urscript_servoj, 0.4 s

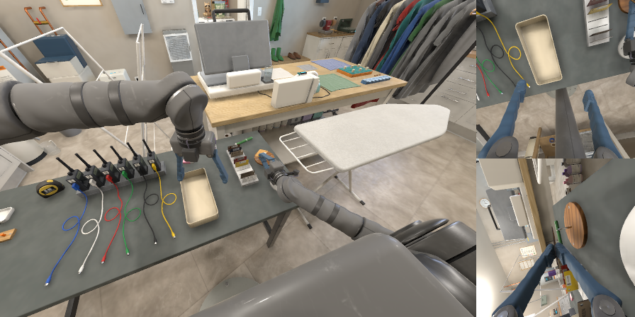R joints -4 44 -23 115 137 42 152, 583 -324 62, 98 -2 -21, -21 0 -98, 0. L joints 104 16 -95 108 -109 103 -144, 415 -22 232, 0 0 -100, -39 -92 0, 124. Camera 96 -26 628, 65 -23 -72, -33 -94 0
servoj([-0.0664, 0.7637, -0.4068, 1.9988, 2.3987, 0.7301, 2.6574]) # right
rq_move(255) # right
servoj([1.8219, 0.2739, -1.6532, 1.8806, -1.9027, 1.7920, -2.5096]) # left
rq_move(0) # left

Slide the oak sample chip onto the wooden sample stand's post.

servoj([-0.0644, 0.7515, -0.4085, 1.9835, 2.3901, 0.7190, 2.6623]) # right
